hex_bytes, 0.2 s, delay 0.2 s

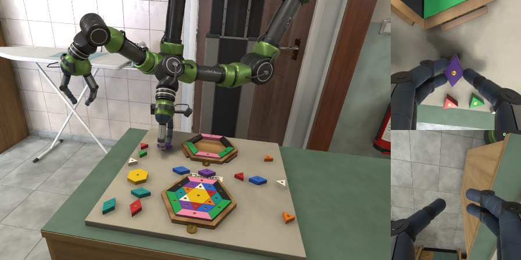R -364 329 833, 0 100 0, 100 0 8, 27, tips 0 -23 145, 12 22 147, -12 22 147. L -77 430 745, 0 100 0, -9 0 -100, 20, tips 0 19 145, 12 -18 147, -12 -18 147. Base. Camera 1307, 2 45 89, 100 -5 0

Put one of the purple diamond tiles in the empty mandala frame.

800800800800800800C8580080080080080080080080080099E7EA7BC7757CBA0DF5E800800800800800800800800800800800800
